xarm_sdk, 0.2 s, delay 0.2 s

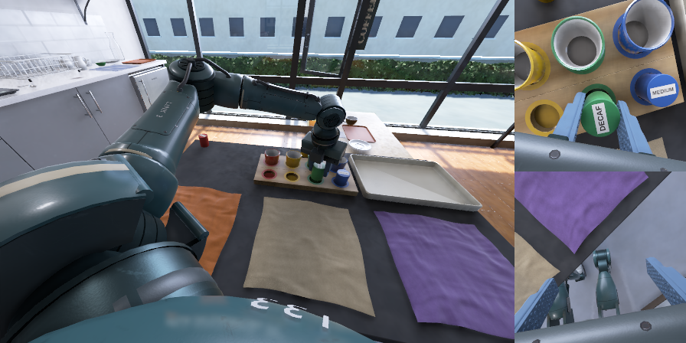R 358 -179 980, 0 0 -100, 0 -100 0, 110. L 547 212 840, 25 1 -97, 7 -100 0, 38. Base. Head 43 39. Camera 92 58 1190, 57 53 -63, 68 -73 0
right.set_servo_cartesian([358.4, -178.7, 979.9, -180.0, 0.0, 0.0])
right.set_gripper_position(850)
left.set_servo_cartesian([547.0, 211.7, 840.1, 179.7, -14.5, 4.2])
left.set_gripper_position(292)
base.move(0.0, 0.0, 0.0)
head.move(43.0, 39.3)

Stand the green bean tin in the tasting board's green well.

right.set_servo_cartesian([358.3, -178.7, 979.8, -180.0, 0.0, -0.1])
left.set_servo_cartesian([547.0, 213.1, 836.3, 179.8, -14.5, 4.2])
left.set_gripper_position(257)
base.move(0.0, -0.1, 0.0)
